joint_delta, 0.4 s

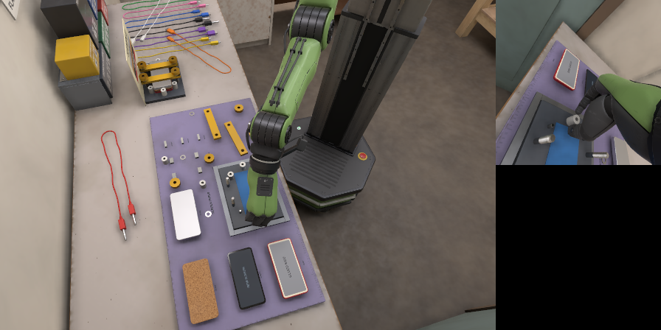R joints 45 -11 41 -49 -31, 708 -31 44, 11 -18 -98, 85 53 0, 13, tips 15 28 125, 15 66 126, 7 44 74, -10 40 66. Torso joints 804. Base. Camera 953 80 728, -44 -25 -86, -50 87 1

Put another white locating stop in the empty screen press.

R481514598421534502t500498500i500501500m500499501r500500499 B500500500
